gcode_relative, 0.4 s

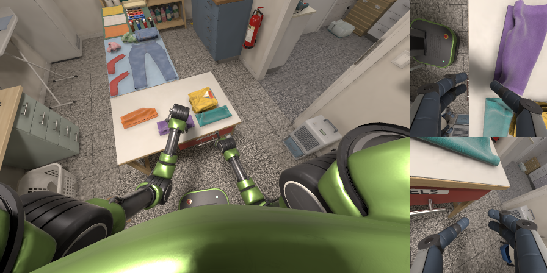R 494 -218 826, 59 -48 -65, -1 -81 59, 33, tips 0 -26 145, 12 25 147, -12 25 147. L 554 58 942, -3 0 -100, 99 17 -3, 41, tips 0 29 145, 12 -28 147, -12 -28 147. Base. Head -9 63. Camera 95 -10 1683, 45 -7 -89, -15 -99 0

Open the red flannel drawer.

T1 G91 G1 X0.5 Y15.1 Z-13.8 A-8.2 B-0.3 C14.6 S33.7
